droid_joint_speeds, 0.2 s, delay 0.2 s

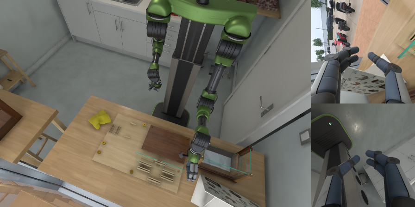R joints -12 -52 135 20 -82 124, 93 -213 891, -31 -30 -90, -28 -88 39, 13, tips 0 -16 146, 12 14 147, -12 15 146. L joints 0 25 91 3 -95 17, 752 238 1071, 84 15 -52, -47 -25 -85, 20, tips 0 19 146, 12 -18 146, -12 -18 146. Torso joints 716. Base. Camera 982 57 2038, -53 -14 -83, -34 94 6

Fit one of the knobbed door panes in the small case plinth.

[0.00, 0.00, 0.00, 0.00, 0.01, 0.00, 0.89, 0.000, 0.000, 0.000, 0.000, 0.000, 0.000, 0.000, 0.000, 0.000, -0.01, 0.01, -0.01, -0.02, 0.00, -0.06, 0.84, 0.000, 0.000, 0.000, 0.000, 0.000, 0.000, 0.000, 0.000, 0.000, 0.000, 0.000, 0.000, 0.00]
